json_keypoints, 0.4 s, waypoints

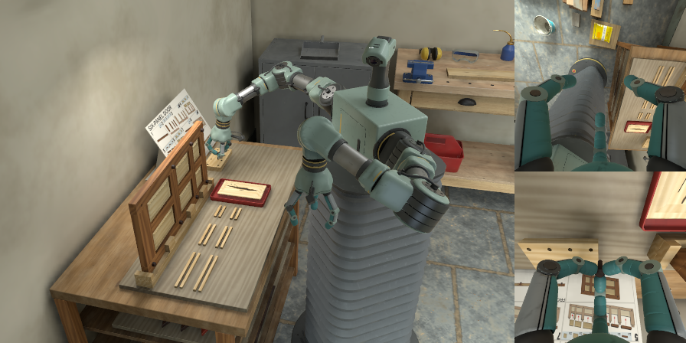R 387 -616 926, 15 -12 -98, 90 43 9, 9, tips 0 -13 132, 11 6 132, -11 6 132. L 372 289 1236, 0 0 -100, 100 0 0, 80, tips 0 48 146, 41 -24 147, -41 -24 147. Base. Camera 823 1202 2012, -27 -80 -53, -94 33 -3
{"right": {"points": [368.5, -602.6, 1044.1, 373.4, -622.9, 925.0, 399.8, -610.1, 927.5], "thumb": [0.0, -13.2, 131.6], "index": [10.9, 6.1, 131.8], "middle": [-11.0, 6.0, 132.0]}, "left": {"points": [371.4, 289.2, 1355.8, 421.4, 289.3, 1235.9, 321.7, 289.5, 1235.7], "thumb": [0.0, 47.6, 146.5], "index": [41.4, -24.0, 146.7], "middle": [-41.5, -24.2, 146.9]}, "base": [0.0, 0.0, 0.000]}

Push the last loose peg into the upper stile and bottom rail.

{"right": {"points": [336.6, -491.6, 1058.9, 390.3, -538.8, 962.0, 406.6, -528.9, 968.3], "thumb": [0.0, -7.8, 128.3], "index": [3.1, 2.1, 126.0], "middle": [-3.0, 1.9, 126.9]}, "left": {"points": [371.5, 289.9, 1355.6, 421.6, 289.7, 1235.8, 321.8, 289.9, 1235.5], "thumb": [0.0, 46.8, 146.6], "index": [41.7, -24.0, 147.1], "middle": [-41.4, -24.1, 147.0]}}
